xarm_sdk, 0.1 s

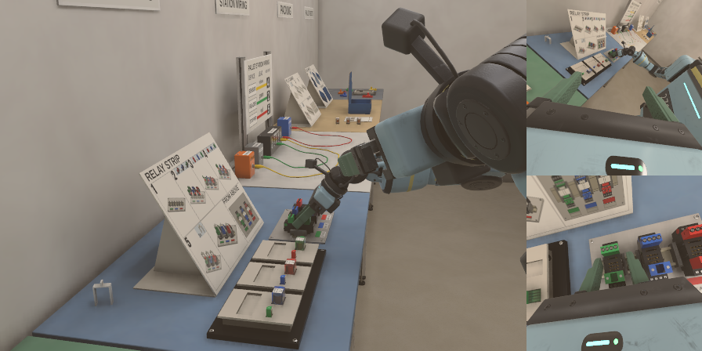R 454 -601 43, 65 -17 -74, -25 -97 0, 42. L 417 179 425, 9 -94 -34, -94 -19 29, 110. Base. Camera 565 683 542, -1 -96 -28, -100 2 -3
right.set_servo_cartesian([453.9, -600.6, 42.5, -179.9, -42.2, -14.7])
right.set_gripper_position(328)
left.set_servo_cartesian([416.7, 179.4, 425.4, 139.0, -63.4, -40.4])
left.set_gripper_position(850)
base.move(0.0, 0.0, 0.0)

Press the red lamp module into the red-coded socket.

right.set_servo_cartesian([453.4, -600.3, 41.8, -179.9, -42.2, -14.8])
left.set_servo_cartesian([416.5, 179.5, 425.5, 139.0, -63.4, -40.4])
